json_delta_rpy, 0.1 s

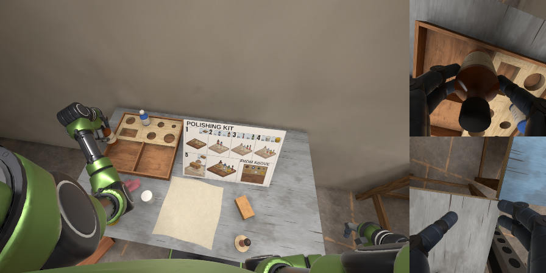R 190 -481 162, -13 -13 -98, -95 -26 16, 53, tips 0 -36 146, 12 34 146, -12 34 146. L 500 552 139, -1 -1 -100, 98 22 -1, 44, tips 0 31 145, 12 -30 146, -12 -30 146. Base. Camera 100 12 887, 52 8 -85, 16 -99 0

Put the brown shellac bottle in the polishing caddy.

{"left": {"position": {"x": 25.2, "y": -3.0, "z": -1.3}, "rotation": {"roll": 0.2, "pitch": 0.1, "yaw": -0.5}, "grip": 0.23}}
